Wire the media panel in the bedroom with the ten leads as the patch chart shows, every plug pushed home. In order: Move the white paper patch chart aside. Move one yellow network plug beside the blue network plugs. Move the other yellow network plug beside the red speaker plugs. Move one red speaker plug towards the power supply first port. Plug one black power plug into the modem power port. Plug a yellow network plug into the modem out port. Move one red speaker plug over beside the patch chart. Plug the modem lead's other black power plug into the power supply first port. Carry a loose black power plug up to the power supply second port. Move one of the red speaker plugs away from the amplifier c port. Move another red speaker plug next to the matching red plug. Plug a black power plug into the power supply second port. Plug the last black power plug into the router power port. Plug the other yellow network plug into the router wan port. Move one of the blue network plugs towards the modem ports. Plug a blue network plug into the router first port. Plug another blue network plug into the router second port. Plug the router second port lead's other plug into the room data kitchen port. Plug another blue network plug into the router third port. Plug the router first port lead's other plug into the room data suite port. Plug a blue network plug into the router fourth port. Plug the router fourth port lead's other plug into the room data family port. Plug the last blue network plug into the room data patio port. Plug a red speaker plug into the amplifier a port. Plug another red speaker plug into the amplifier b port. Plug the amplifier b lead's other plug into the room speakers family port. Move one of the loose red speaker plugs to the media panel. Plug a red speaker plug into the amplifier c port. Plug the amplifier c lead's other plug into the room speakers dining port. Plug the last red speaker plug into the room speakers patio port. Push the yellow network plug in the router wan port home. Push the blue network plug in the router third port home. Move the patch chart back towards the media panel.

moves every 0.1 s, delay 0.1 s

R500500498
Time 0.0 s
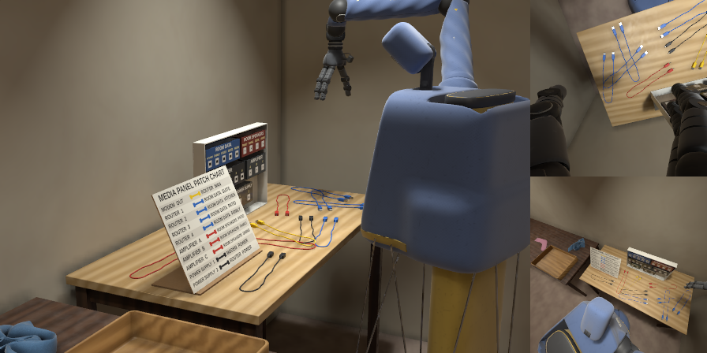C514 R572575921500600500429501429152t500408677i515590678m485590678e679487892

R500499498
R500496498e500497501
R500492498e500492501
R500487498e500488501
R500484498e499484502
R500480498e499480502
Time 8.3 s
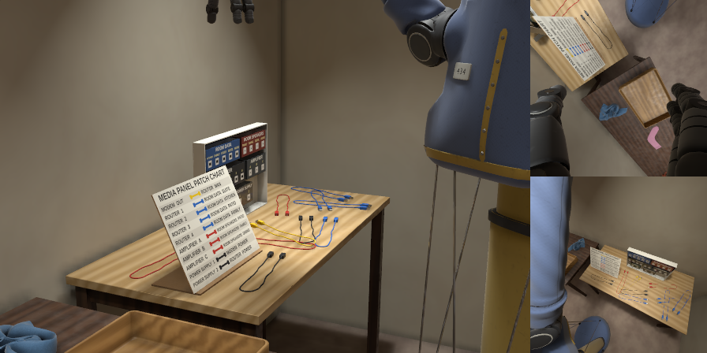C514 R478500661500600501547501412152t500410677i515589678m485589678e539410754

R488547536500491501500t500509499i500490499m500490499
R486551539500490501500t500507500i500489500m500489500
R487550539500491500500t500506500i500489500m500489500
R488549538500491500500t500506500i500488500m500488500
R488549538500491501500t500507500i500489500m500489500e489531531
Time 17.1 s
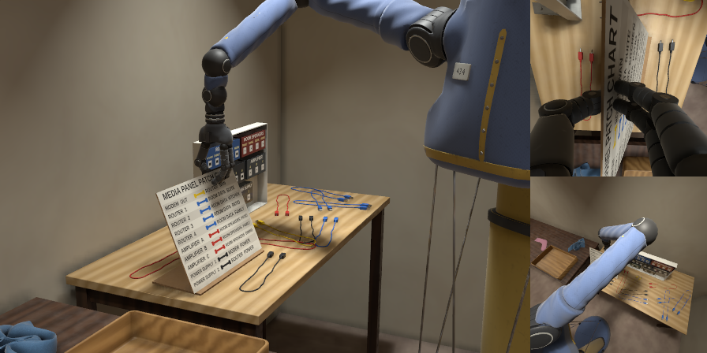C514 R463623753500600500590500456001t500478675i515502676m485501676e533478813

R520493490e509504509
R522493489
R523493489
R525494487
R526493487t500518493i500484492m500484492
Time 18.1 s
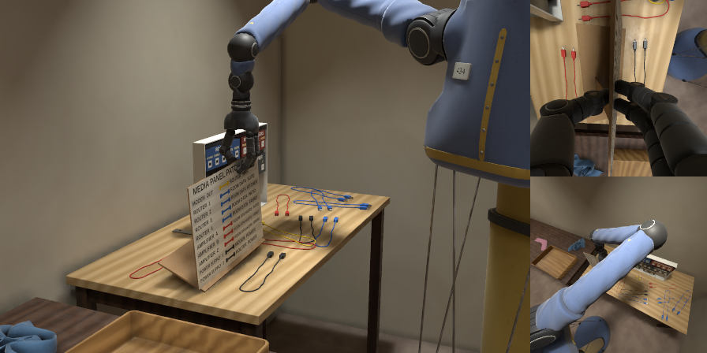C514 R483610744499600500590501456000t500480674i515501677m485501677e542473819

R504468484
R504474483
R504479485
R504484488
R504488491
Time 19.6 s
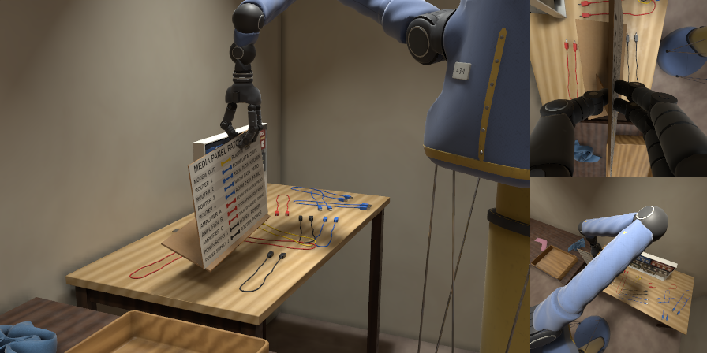C514 R484590734500600500590500456000t500480674i515501677m485501677e541461813

B533502501
B539502501
B545502501
B550502501
B553503501
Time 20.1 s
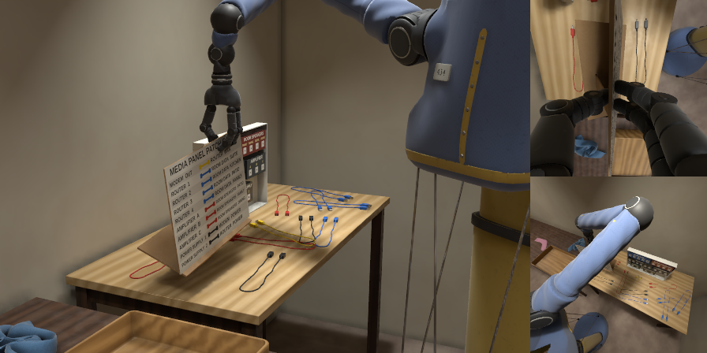C514 R468591724500600500590500456000t500480674i515501677m485501677e525460803

B555503501
B556503501
B557503501
B556503501
B554503501
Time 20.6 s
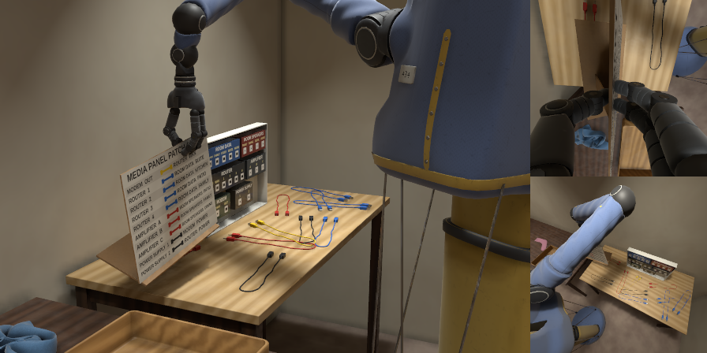C514 R443591708500600500590500457000t500480674i515501677m485501677e501461788

B550502501
B545502501
B540502501
B535502501
B528501501
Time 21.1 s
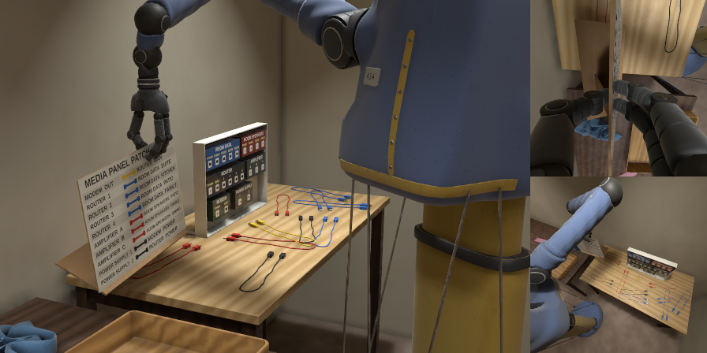C514 R421591694500600500590500457000t500480674i515501677m485501677e479461775

B520501500
B512501500
Rt500517494m500482490
hold
hold
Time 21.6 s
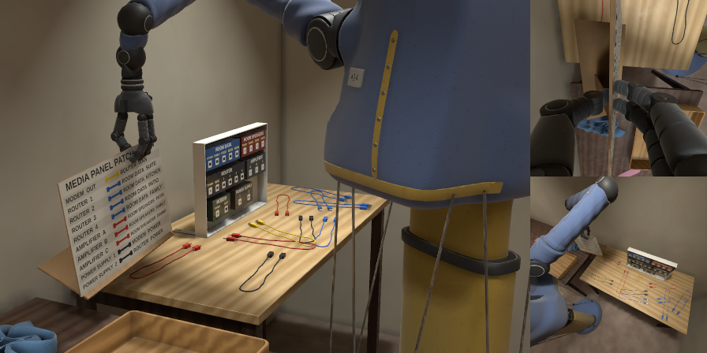C514 R413591689500600500590500457000t500480675i515501677m485501677e471461770

hold
R500500498500500501500
hold
hold
hold
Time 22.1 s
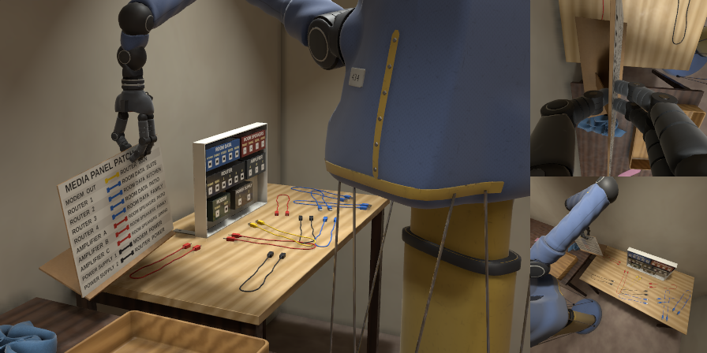C514 R413591689499600500590501457000t500480675i515501677m485500677e471461769

hold
hold
R495500498
R488500497
R481500496
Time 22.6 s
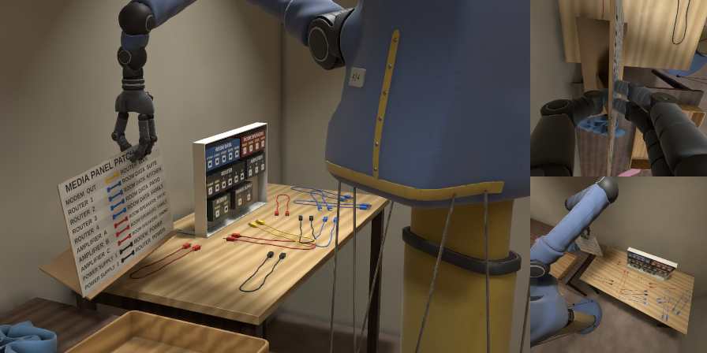C514 R412591689499600500590501457000t500480675i515501677m485500677e469460768

R476500495
R470500495
R464501494
R459502489
R457504484
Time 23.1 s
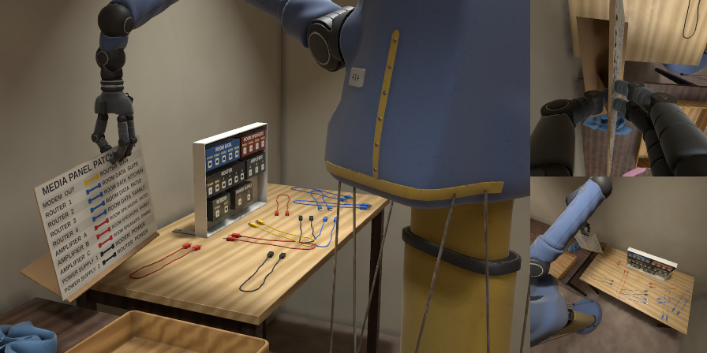C514 R398591687500600500590500457000t500480675i515501677m485500677e462457760

R458505477499501501500
R462507471
R469510465
R474511460
R478512458
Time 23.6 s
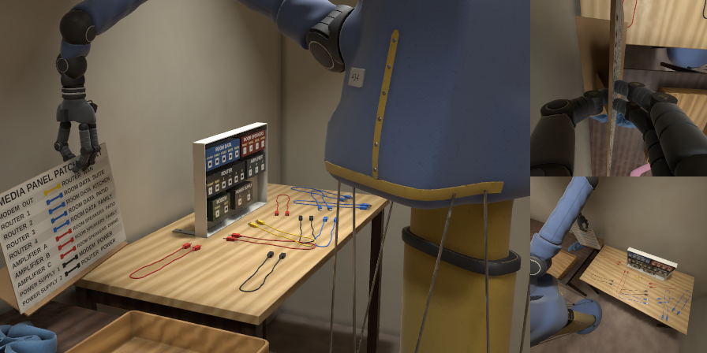C514 R375596671501600500590500457000t500480675i515501677m485500677e442454734

R480512457
R483512459
R485511464
R488514471
R490518477
